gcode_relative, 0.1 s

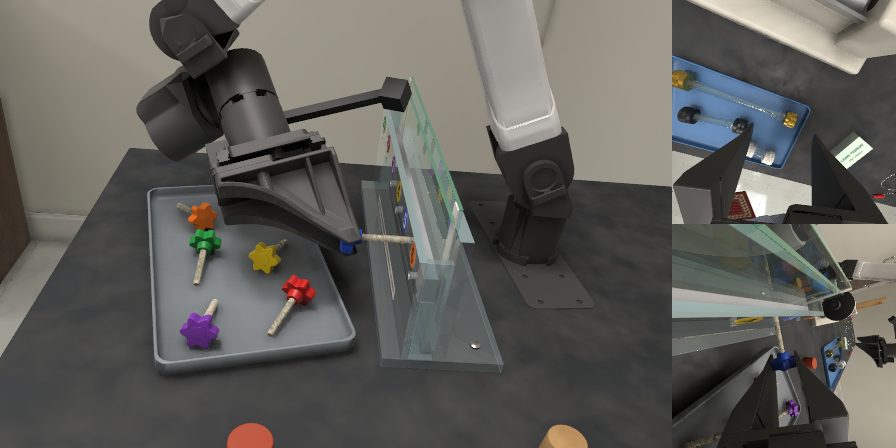R 274 -209 75, -28 81 -51, 5 54 84, 26. L 398 294 108, -6 1 -100, -7 100 1, 75. Camera 360 215 357, -15 -83 -53, -99 12 9

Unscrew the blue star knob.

T1 G91 G1 X-2.6 Y2.0 Z-3.2 A-4.1 B2.2 C0.2 S50.3
